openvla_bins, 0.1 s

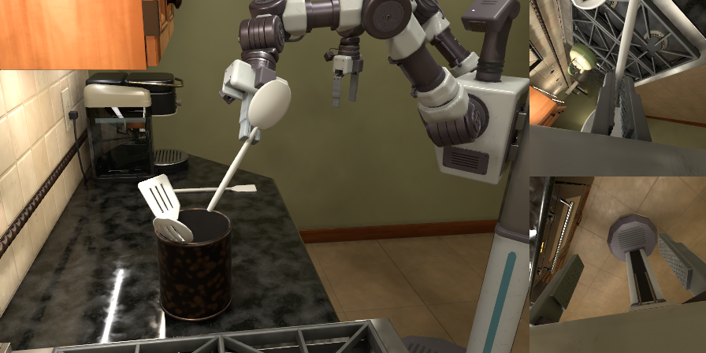R 251 -241 1408, -2 93 37, 59 -29 75, 104. L -27 -56 760, -10 92 -38, 85 27 45, 9. Camera 567, 3 -93 -37

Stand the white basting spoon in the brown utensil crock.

128 128 128 128 128 128 255 127 131 129 128 129 127 0
